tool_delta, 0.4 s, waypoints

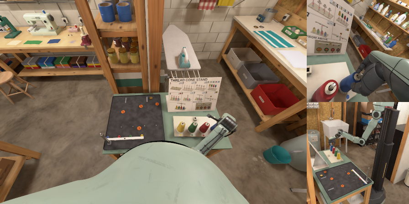R 477 805 376, 4 100 4, 75 -6 66, 21, tips 19 28 148, 21 82 150, 8 54 76, -14 52 68. Base. Head 12 54. Camera 1747, 0 81 58, 100 0 0

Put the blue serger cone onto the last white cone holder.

R501500489500500504503t500497500i499503500m500499501r500499500 B500500500
